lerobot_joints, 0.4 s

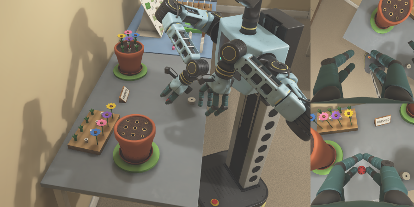R joints 116 0 -109 107 -90 94 55, 402 -12 183, 42 -39 -82, -68 -73 0, 0, tips 18 -5 131, 19 9 131, -19 16 131, -19 -19 131. L joints 98 77 -59 131 -75 108 -33, 360 273 329, 26 -1 -97, -1 -100 1, 35, tips 19 26 131, 19 -26 131, -19 -26 131, -19 26 131. Torso joints 681. Base. Camera 833 1012 1038, -27 -73 -63, -94 34 0
{"right_j1.pos": 116.0, "right_j2.pos": 0.0, "right_j3.pos": -109.4, "right_j4.pos": 107.2, "right_j5.pos": -89.9, "right_j6.pos": 93.7, "right_j7.pos": 54.9, "right_grip.pos": 0, "right_thumb_x.pos": 18.2, "right_thumb_y.pos": -5.1, "right_thumb_z.pos": 131.2, "right_index_x.pos": 18.6, "right_index_y.pos": 8.8, "right_index_z.pos": 131.2, "right_middle_x.pos": -18.6, "right_middle_y.pos": 16.1, "right_middle_z.pos": 131.2, "right_ring_x.pos": -18.6, "right_ring_y.pos": -19.5, "right_ring_z.pos": 131.0, "left_j1.pos": 97.7, "left_j2.pos": 76.5, "left_j3.pos": -58.9, "left_j4.pos": 131.4, "left_j5.pos": -74.9, "left_j6.pos": 108.4, "left_j7.pos": -33.2, "left_grip.pos": 32, "left_thumb_x.pos": 18.8, "left_thumb_y.pos": 26.1, "left_thumb_z.pos": 131.2, "left_index_x.pos": 18.6, "left_index_y.pos": -25.5, "left_index_z.pos": 131.2, "left_middle_x.pos": -18.6, "left_middle_y.pos": -25.9, "left_middle_z.pos": 131.1, "left_ring_x.pos": -18.6, "left_ring_y.pos": 25.8, "left_ring_z.pos": 131.3, "t1.pos": 680.7, "forward.pos": 0.0, "left.pos": 0.0, "turn_left.pos": 0.0}

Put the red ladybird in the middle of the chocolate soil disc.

{"right_j1.pos": 117.3, "right_j2.pos": 0.9, "right_j3.pos": -107.3, "right_j4.pos": 99.7, "right_j5.pos": -97.2, "right_j6.pos": 85.7, "right_j7.pos": 28.3, "right_grip.pos": 0, "right_thumb_x.pos": 18.2, "right_thumb_y.pos": -4.6, "right_thumb_z.pos": 131.2, "right_index_x.pos": 18.6, "right_index_y.pos": 6.9, "right_index_z.pos": 130.5, "right_middle_x.pos": -18.6, "right_middle_y.pos": 14.7, "right_middle_z.pos": 130.2, "right_ring_x.pos": -18.6, "right_ring_y.pos": -18.0, "right_ring_z.pos": 130.7, "left_j1.pos": 97.6, "left_j2.pos": 76.5, "left_j3.pos": -58.9, "left_j4.pos": 131.4, "left_j5.pos": -74.9, "left_j6.pos": 108.4, "left_j7.pos": -33.3, "left_grip.pos": 32, "left_thumb_x.pos": 18.8, "left_thumb_y.pos": 26.3, "left_thumb_z.pos": 131.2, "left_index_x.pos": 18.6, "left_index_y.pos": -25.9, "left_index_z.pos": 131.3, "left_middle_x.pos": -18.6, "left_middle_y.pos": -26.0, "left_middle_z.pos": 131.1, "left_ring_x.pos": -18.6, "left_ring_y.pos": 26.1, "left_ring_z.pos": 131.4, "t1.pos": 680.7, "forward.pos": 0.0, "left.pos": 0.0, "turn_left.pos": 0.0}
